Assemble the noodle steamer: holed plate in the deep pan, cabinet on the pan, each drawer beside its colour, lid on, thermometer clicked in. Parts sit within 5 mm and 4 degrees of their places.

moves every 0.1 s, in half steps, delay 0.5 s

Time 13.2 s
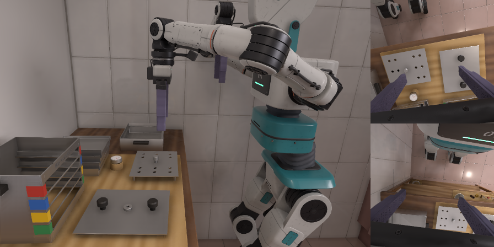C517 R533530506500600500503500400128e525497573 L481554428500600500503500400128e537498380

hold
B499500504
B496500513
B491500525
L502500496 B486500538
B483499549
B480499559
R500500498 B478499566
L502498498 B476498571
B475498574
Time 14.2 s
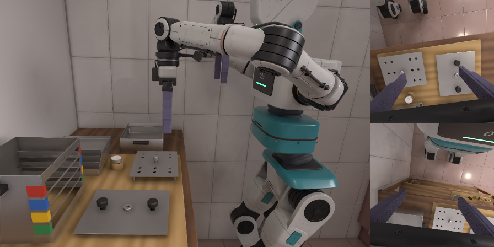C517 R535530501500600500510500400128e522497567 L489555420500600500510500400128e548498375

B474498575
L500500502 B475498573
B476498569
B479499563
B481499555
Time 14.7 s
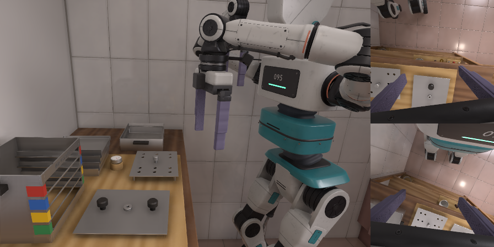C517 R545530484500600500535500406128e517497545 L522554394500600500535500406128e591498366

B485499545
L498500502 B489500534
B493500522
R498500500 B497500510
R498500502 L496500500 B505500509
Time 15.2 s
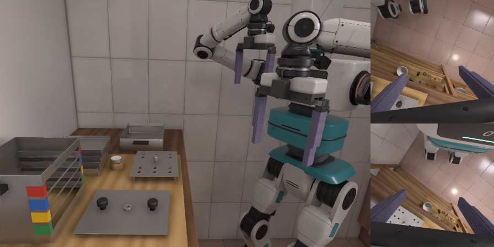C517 R559530472500600500555500417128e516497526 L557554378500600500556500417128e627498367

L496500502 B517500519
L498504498 B530501535
L500504494 B542502549
B551503559
B556503566
